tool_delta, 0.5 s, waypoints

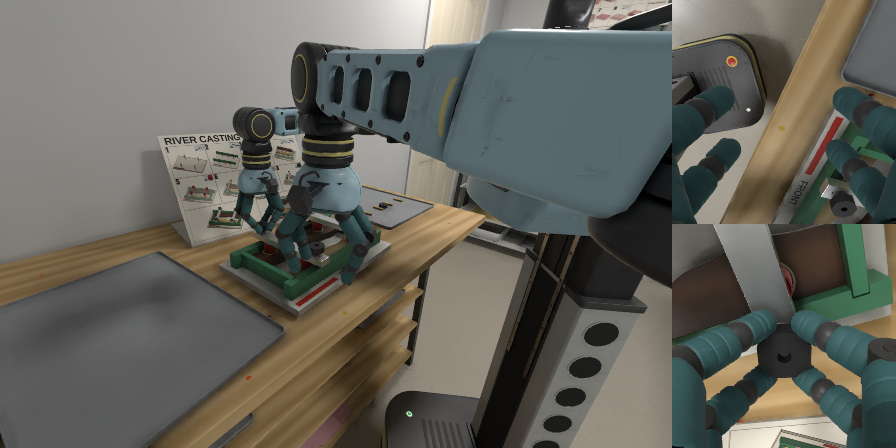R -164 279 640, 0 100 0, -82 0 -57, 8, tips 19 -12 130, 19 12 130, -19 12 131, -19 -12 130. L -7 205 351, 0 100 0, -95 0 32, 56, tips 19 36 131, 19 -36 131, -19 -36 131, -19 36 131. Base. Camera 376, 1 39 92, 100 -4 0

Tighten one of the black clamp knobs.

R501500499500500639492t499505498i500491496m500487495r500510496 L500500500500500500501i500500500m500500500r500500500 B500500500
